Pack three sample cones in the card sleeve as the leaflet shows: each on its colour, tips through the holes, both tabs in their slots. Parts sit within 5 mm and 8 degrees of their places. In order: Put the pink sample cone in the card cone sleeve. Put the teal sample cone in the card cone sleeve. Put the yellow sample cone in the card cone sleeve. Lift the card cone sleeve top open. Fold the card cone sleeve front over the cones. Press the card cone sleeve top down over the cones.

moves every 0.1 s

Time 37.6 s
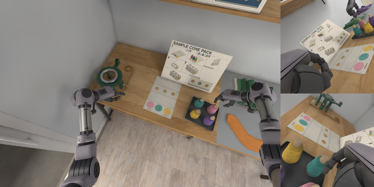C562 R629691330499600500418499558025t515518624i523573626m505543575r489540567l473538560e615621250 L460680334526595516419531450000t533422595i526390621m505460564r489462559l473464555e446642239

R499529504t500504500i499495500
R499521502t500504500i499495500
R501511500t500504500i499495500
Rt500505500i499495500
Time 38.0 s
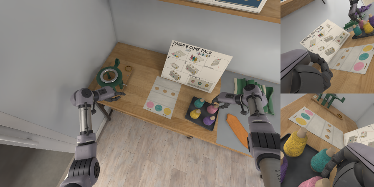C562 R629700331499600500418499558017t515523625i522567626m505543575r489540567l473538560e609621259 L460680334526595516419531450000t533422595i526390621m505460564r489462559l473464555e446642239

Rt500505500i499495500
Rt500505500i499495500
R500500500t500505500i499495500
Rt500501500i500498500
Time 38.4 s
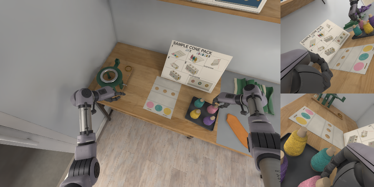C562 R629700331500600500418500558010t515528625i522562626m505543575r489540567l473538560e609621259 L460680334526595516419531450000t533422595i526390621m505460564r489462559l473464555e446641239

Rt501505498i500495498m500500499r500500499l500500499
Rt501510497i499491496m500500497r500500497l500500497
Rt501513497i499489496
Rt501512497m500500497r500500497l500500497
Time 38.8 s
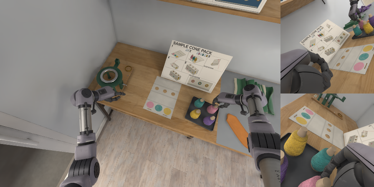C562 R629700331500600500418500558008t514529624i522560625m505544572r489540564l473538557e609621258 L460680334526595516419531450000t533422595i526390621m505460564r489462559l473464555e446642239

R500499500m500500497r500500497l500500498
R500496500t503511497i499489496m500500497r500500497l500500498
R501492500m500500497r500500497l500500498
R501484500
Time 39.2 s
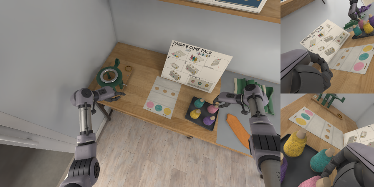C562 R629698331500600500419500558008t514529624i522561625m505544568r489540560l473538555e610621257 L460680334526595516419531450000t533422595i526390621m505460564r489462559l473464555e446641240

R500475501m500500497r500501497l500501498
R500465500
R498455500m500500497r500501498l500501498
R493450501
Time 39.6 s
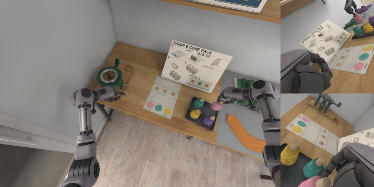C562 R628681331501600500418500558008t514529624i522561625m505544565r488541557l473539552e618620248 L460680334526595516419531450000t533422595i526390621m505460564r489462559l473464555e446641240

R485452502m500501498r500501498l500501498
R472459503500498501500
R461471504500497501500
R452485505499497501500
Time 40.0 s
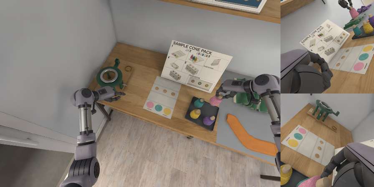C562 R615666333501600500417500556008t514529624i522561625m505545563r488542556l472540551e624616242 L460680334526595516419531450000t533422595i526390621m505460564r489462559l473464555e446641240

R447495506500496501500
R446502506500496501500
R448505506500497501500
R448505506500497500500
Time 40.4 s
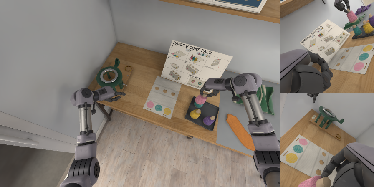C562 R592667336500600500414500551008t514529624i522561625m505545563r488542556l472540551e614626245 L460680334526595516419531450000t533422595i526390621m505460564r489462559l473464555e446641240

R446505506500496500500
R447506506500496500500
R447506506500496500500
R448505505500497500500
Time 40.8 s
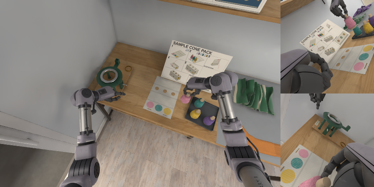C562 R569669338500600500411500546008t514529624i522561625m505545563r488542556l472540551e595637250 L460680334526595516419531450000t533422595i526390621m505460564r489462559l473464555e446641239

R446505506500497500500
R448506506500496500500
R447505506500496500500
R448505506500496500500
